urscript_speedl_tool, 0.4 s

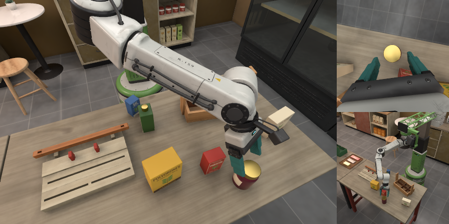R 213 453 221, 30 90 -30, -72 0 -70, 77. Base. Camera 571, -1 75 66, 100 1 0

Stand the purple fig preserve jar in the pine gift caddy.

speedl(in_tool([-0.001, -0.002, 0.064, -0.01, 0.00, 0.01]), a=5)
rq_move(155)
set_base([0.000, 0.000, 0.000])
